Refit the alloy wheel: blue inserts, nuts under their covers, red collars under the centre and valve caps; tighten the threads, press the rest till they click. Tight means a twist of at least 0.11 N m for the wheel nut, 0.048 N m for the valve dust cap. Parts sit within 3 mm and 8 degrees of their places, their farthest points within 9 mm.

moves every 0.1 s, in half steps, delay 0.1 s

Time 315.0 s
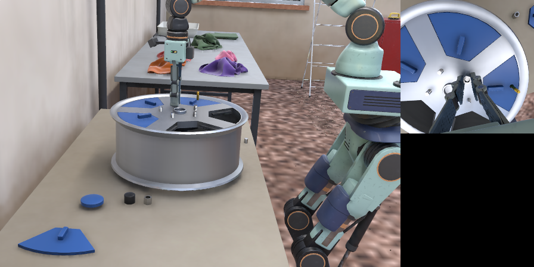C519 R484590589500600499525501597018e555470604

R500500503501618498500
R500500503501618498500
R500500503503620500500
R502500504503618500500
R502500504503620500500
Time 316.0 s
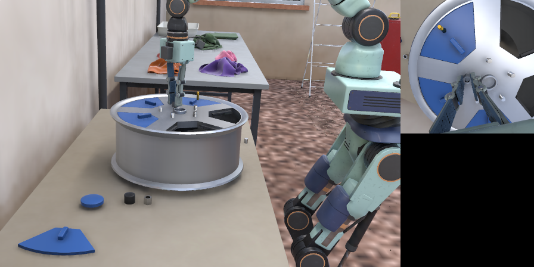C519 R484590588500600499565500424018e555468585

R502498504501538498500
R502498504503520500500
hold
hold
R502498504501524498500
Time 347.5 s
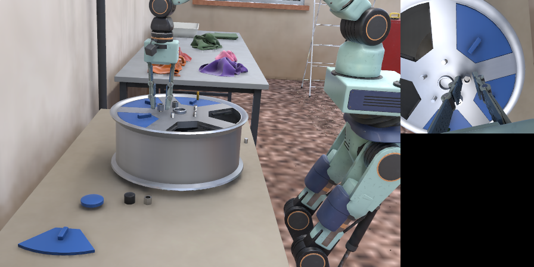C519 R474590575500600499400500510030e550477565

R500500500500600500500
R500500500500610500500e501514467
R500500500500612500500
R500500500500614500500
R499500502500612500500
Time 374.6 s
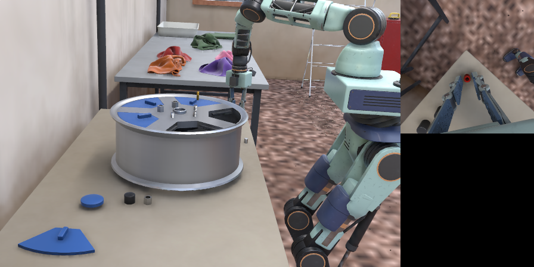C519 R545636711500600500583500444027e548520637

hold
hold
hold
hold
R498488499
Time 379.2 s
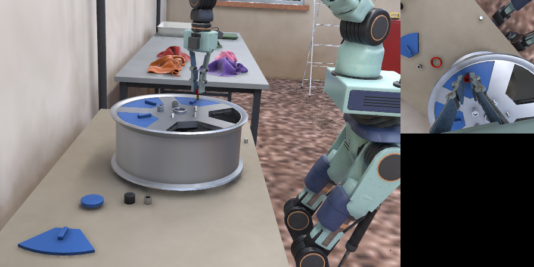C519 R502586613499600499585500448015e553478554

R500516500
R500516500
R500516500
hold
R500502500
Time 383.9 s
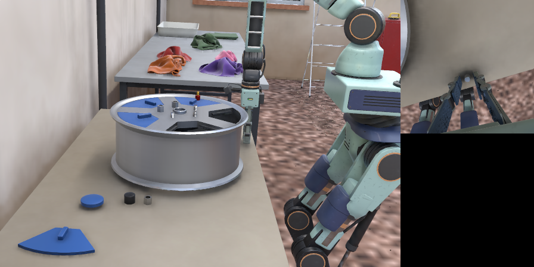C519 R548636637500600500508500600032e554480620

hold
hold
R500500500500500500468
hold
hold
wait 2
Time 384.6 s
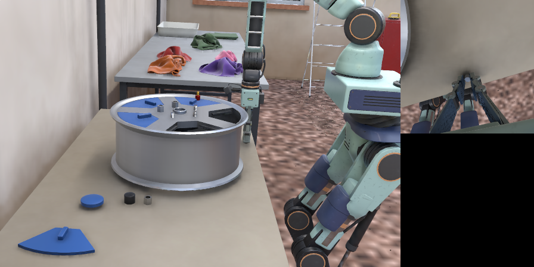C519 R548636637500600500508500600016e554480620

hold
hold
hold
R500488500
R500464500500498500500
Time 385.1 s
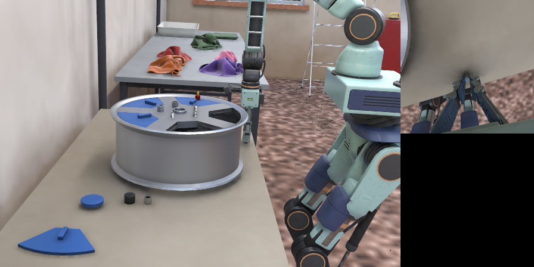C519 R548636637500600500508500600013e554480620

R498436499500476500500
R496414499500444500500
R488402496500420500500e536432426
R477402490498410499500
R465404483500404497500
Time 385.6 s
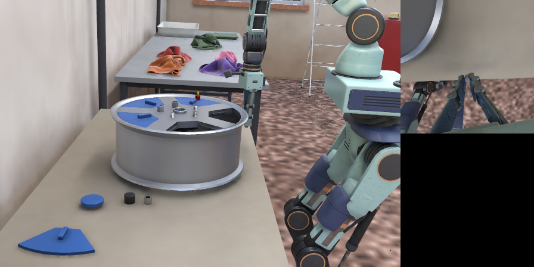C519 R547617637499600500472500596013e560466607

R455410479501402498500
R443420475500404500500
R432426469498402499500
R425438466498404499500e520484478
R419448461500406500500
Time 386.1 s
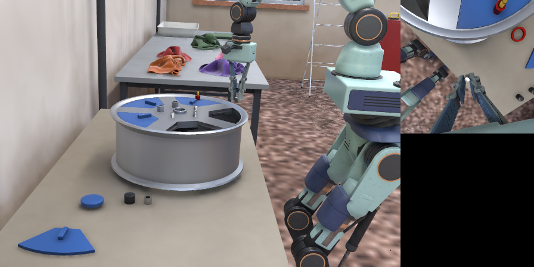C519 R534594630500600500407500537013e572453595

R414452457500404500500
R414456457499404502500
R414462460497410500500
R419470461497418500500
R434484468499440502500
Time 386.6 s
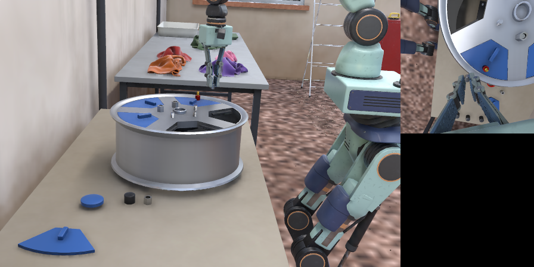C519 R512580619500600500413500451013e572453593

R456502478500468503500
R479510488499488502500
hold
R500502500
hold
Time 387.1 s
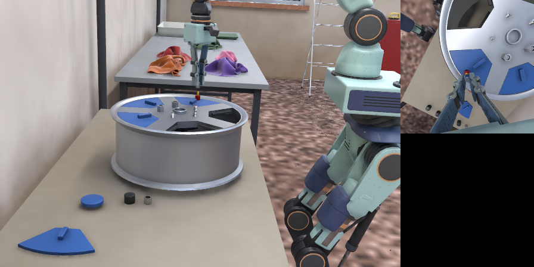C519 R501580614500600499432500427013e568456594

hold
R502506501
R502512501
R502514501e494504495
R500512500
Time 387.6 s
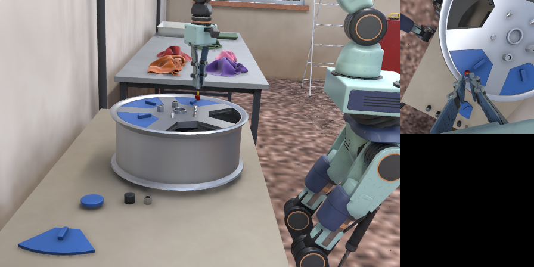C519 R502581614500600499431499427013e568457594

hold
hold
hold
R502504501
R502510501
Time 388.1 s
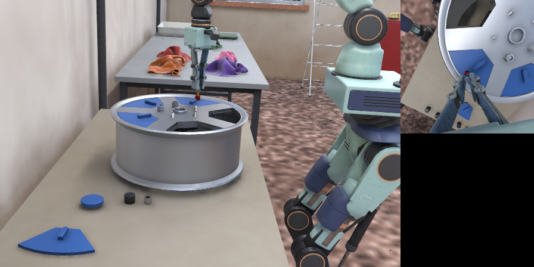C519 R502583614500600499431499427013e567457593

R500516500
R500518500
R500514500
hold
hold
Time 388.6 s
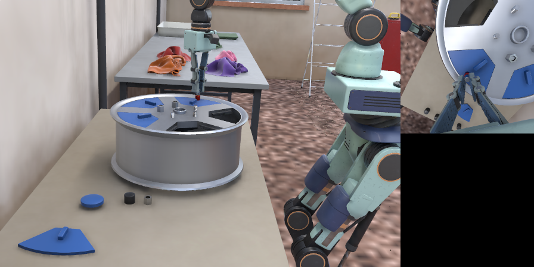C519 R502585614500600499431499427013e565458594

R500506500500524500500
R500506500500550500500
R500506500500578500500
R502506501502600501500
R502506501502610501500e490506461
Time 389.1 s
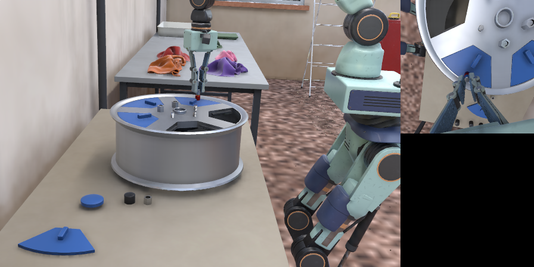C519 R502585614500600499407499463012e564459591

R502506501500612500500
R500506500500612500500
R502504501500614500500
R502504501500612500500e486512460
R502504501500610500500
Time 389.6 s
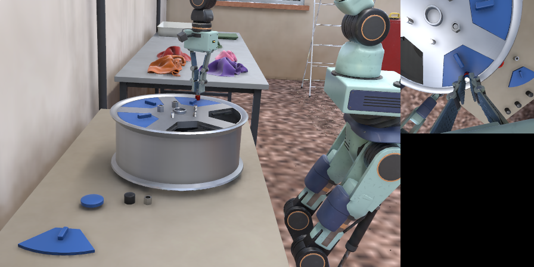C519 R502585614499600499422500562013e562460582

R502504501501612498500
R500504503501612498500
R500504503501614498500
R500502503500612500500e487522459
R500502503500612500500
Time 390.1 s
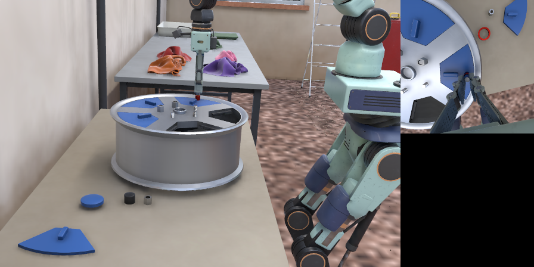C519 R502586613499600499514501599013e559464573

R500502503503612500500
R500502503501614498500
R500502503500612500500
R502502504501614498500e487530462
R502500504501612498500
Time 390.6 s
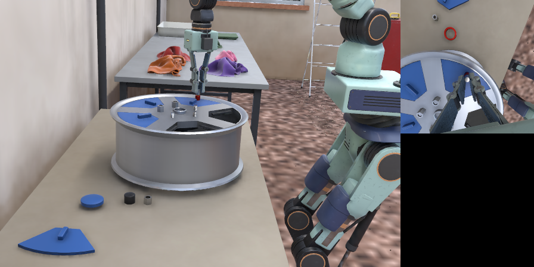C519 R502586613499600498593501537013e557469563

R502500504503612500500
R502500504503614500500e489534463
R501500506500614500500
R501500506500610500500e488536470
R502498504503588500500
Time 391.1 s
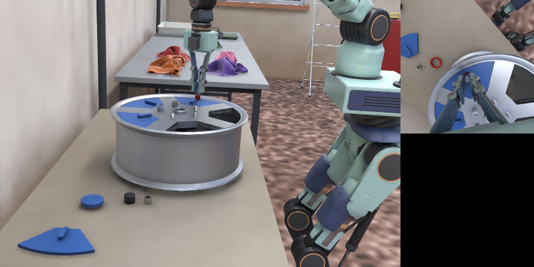C519 R502586613499600498579500439012e553478554

R502498504503564500500
R502498504501536498500
hold
hold
R502498504502478501512
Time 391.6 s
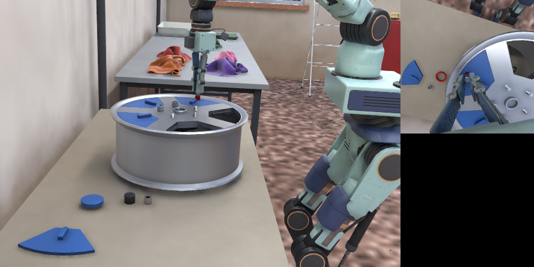C519 R501586613499600499550499413012e552482551

R502498504500452500500
R503498505501422498500e505482517
R500500500501400498500
R500500500500392500500
R500500500500390500500e510470529
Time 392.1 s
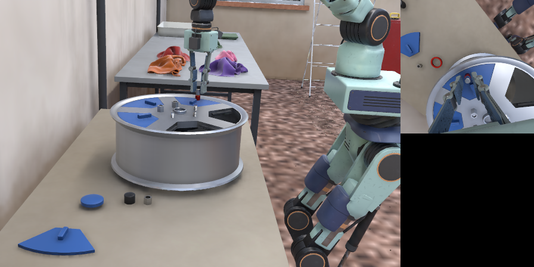C519 R502586614500600499592500460025e554478554

R500500500500390500500
R500500497500388500500
R500498500500390500500e509476530
R500500500500392500500
R498500499501390498500
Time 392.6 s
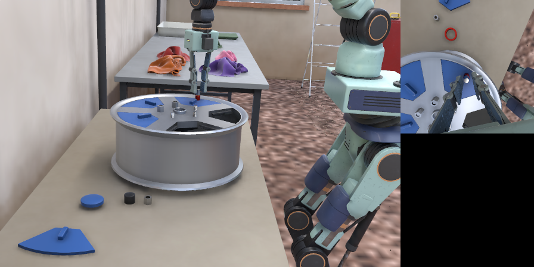C519 R502586614499600499581501558025e557470562

R499500502501390498500
R500500500498392499500e510482536
R500500500498388499500
R500500500500390500500
R500498500500392500500e511484532
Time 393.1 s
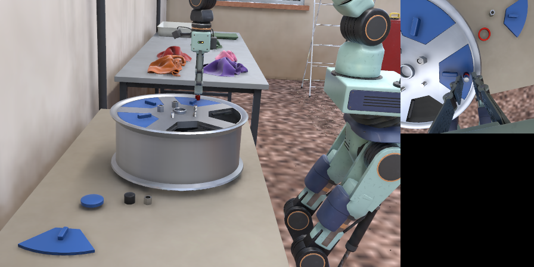C519 R502586614499600499490500600025e559464572

R501500498500392500500
R498500499500390500500
R500500500498390499500
R500500500498392499500e506492531
R500502500500390500500
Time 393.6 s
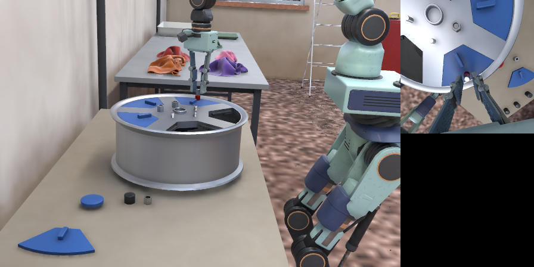C519 R502585614500600499410500543025e562460582

R498500499500394500500
R500500500500412500500
R500500500499436502500
R501500498500468500500
R500500500500490500500
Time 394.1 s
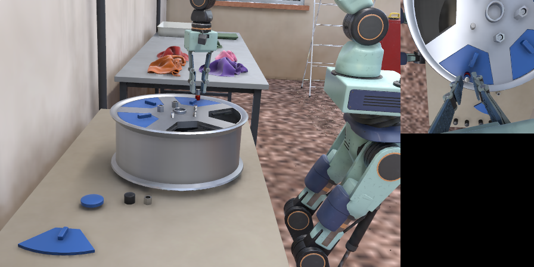C519 R502586614499600499405499469025e564459590

hold
hold
R500500500500524500475
R500500500500550500500e495504478
R500500500500578500500
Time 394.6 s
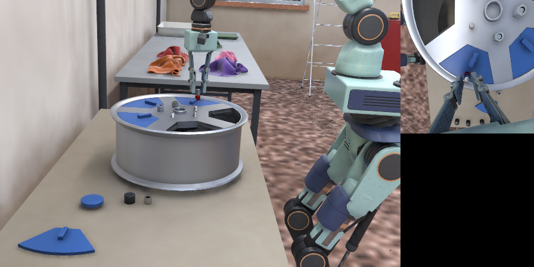C519 R502586614499600499403499476020e564459590

R500500500500600500500
R500500500500608500500
R500500500500610500500
R500500500500610500500e488512460
R500500500500610500500
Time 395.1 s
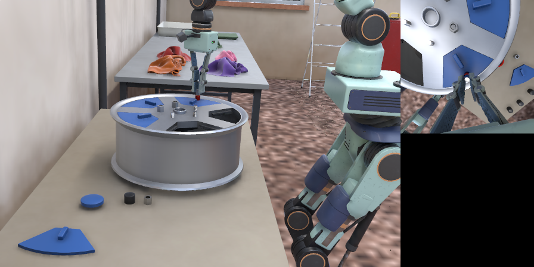C519 R502586614499600499425500566013e562460582

R500500500501610498500
R499500502500612500500
R499500502500610500500e489518463
R499500502500610500500
R499500502501612498500
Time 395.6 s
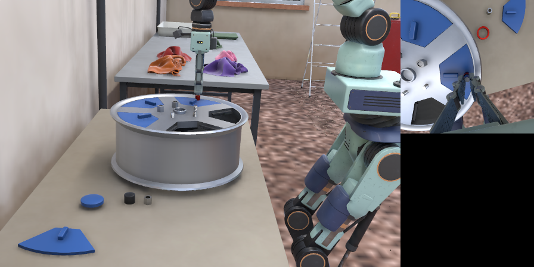C519 R502586613499600499518501598013e559464572

R500500503502612501500
R500500503502610501500e490524461
R500498503500610500500
R500498503500610500500
R500498503502610501500e487530464
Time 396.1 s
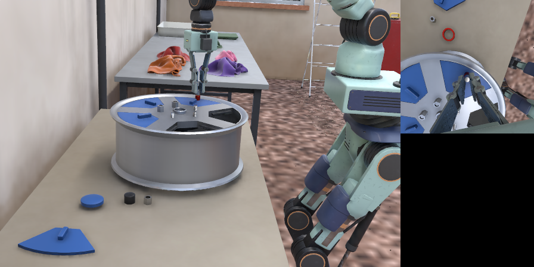C519 R502586613500600499594501534013e556471562

R500498503503610500500
R502498504503612500500
R502498504502612501500
R502498504502612501500e490534471
R502498504503612500500
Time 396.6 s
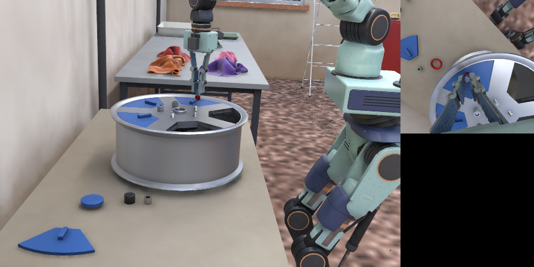C519 R501586613499600499577500436013e553478553

R503498502503606500500
R503498502502588501500
R503498502500564500500e494522485
R503498502501536498500
hold
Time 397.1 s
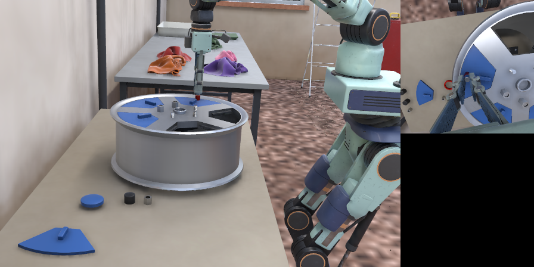C519 R501586613499600498508498400013e551486548

hold
hold
R503498502501476498511
R503498502501448498500
R502498501500422500500
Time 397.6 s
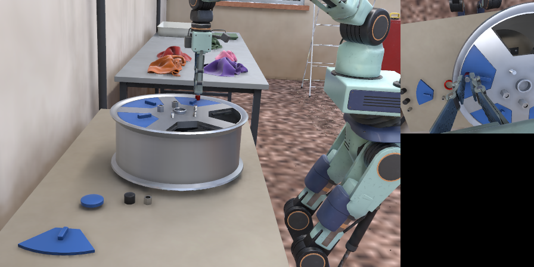C519 R502586614500600499518499402018e551486548

R501500498500400500500e508472519
R500502500500390500500
R500502500500388500500
R500500500500388500500e512470527
R502498501500390500500
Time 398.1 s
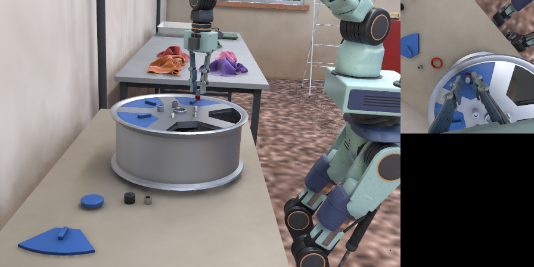C519 R502586614499600499590500457024e553478554

R501500498501390498500
R500500500501388498500e509474530
R498500499498388499500
R500500500498390499500
R502500501500390500500e509476533
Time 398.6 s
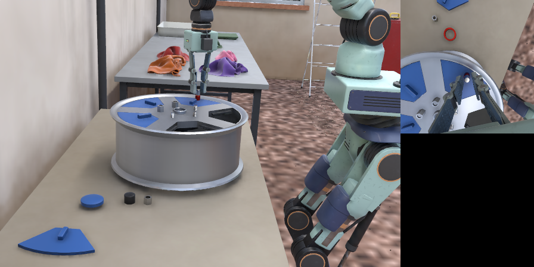C519 R502586614499600499583501556024e556470562

R500500500500390500500
R498500499500388500500
R499500502500390500500e511482534
R500498500500392500500
R501498498500390500500
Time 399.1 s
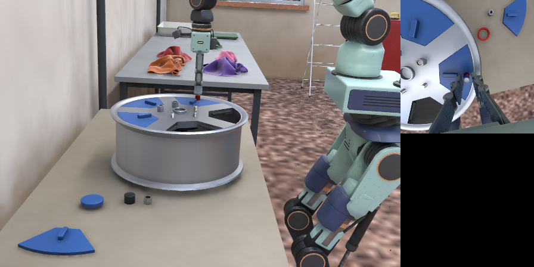C519 R502586614499600500493500600024e559464572

R500500500500390500500e509488533
R500500500500392500500
R498500499501390498500
R500500500500390500500
R500500500498388499500e507492533
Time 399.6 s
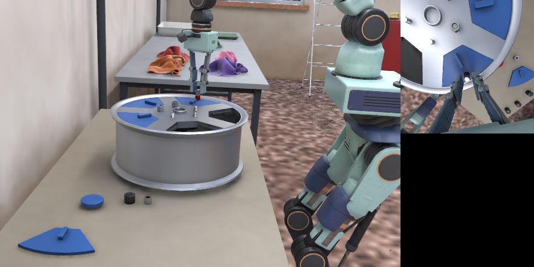C519 R502586614499600500411499545024e562461581

R502500501500392500500
R500500500500412500500
R500500500500438500500
R498500499500468500500
hold
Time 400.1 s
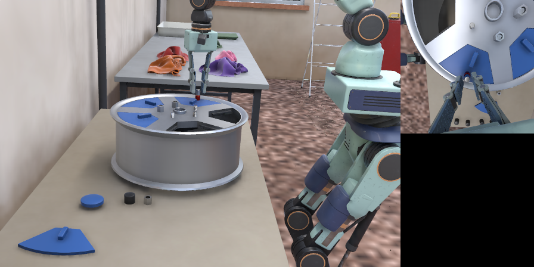C519 R502586614499600500405499468024e564459589

hold
hold
R502500501500524500476
R500500500500550500500
R500500500500578500500e491506473
R500500500500600500500
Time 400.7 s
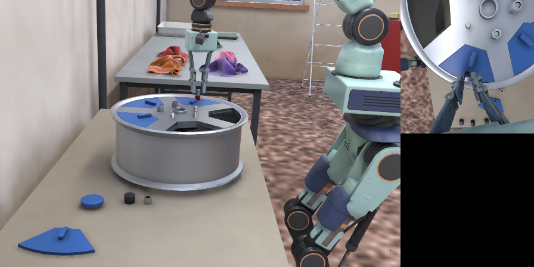C519 R502586614499600499401499484015e564459588

R500500500500608500500
R500500500500610500500
R500500500500610500500e490512461
R500500500500612500500
R499500502501610498500
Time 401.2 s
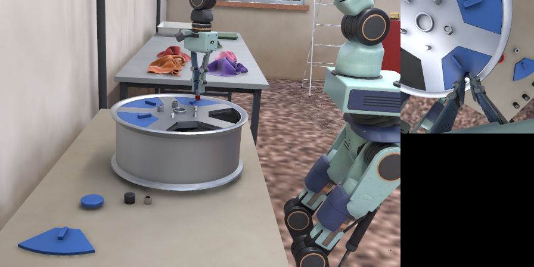C519 R502586614499600499433500574013e561461579

R499500502501612498500
R499500502502612501500e488518460
R500500503502612501500
R500500503502610501500
R500500503500612500500
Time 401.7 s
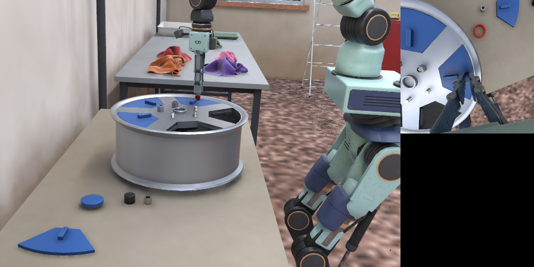C519 R502586613499600499530501596013e558466569

R500500503500610500500e488528460
R500500503503612500500
R500498503503610500500
R500498503500612500500
R500498503500612500500e488530467
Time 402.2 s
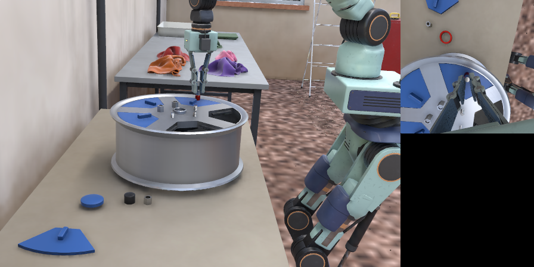C519 R502586613499600499597501523013e555473559

R500498503503612500500
R500498503503612500500
R502498504502610501500
R502498504500610500500e491534473
R500498503501606498500
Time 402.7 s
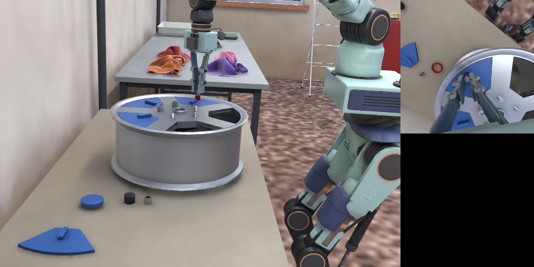C519 R502586613499600499568500427013e553480552

R502498501503586500500
R502498501502564501500
R502498501500534500500
hold
hold
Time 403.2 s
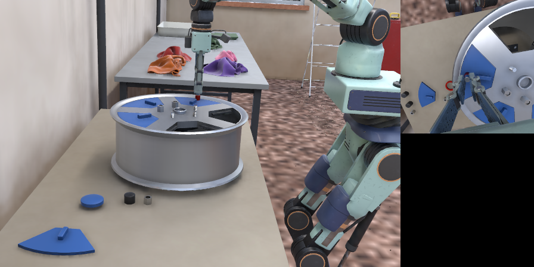C519 R501586613499600499505499400013e551486548

R502498501501478498511
R502498501501450498500e502492504
R502498501500422500500
R501500498500400500500
R500500500500390500500e510470523
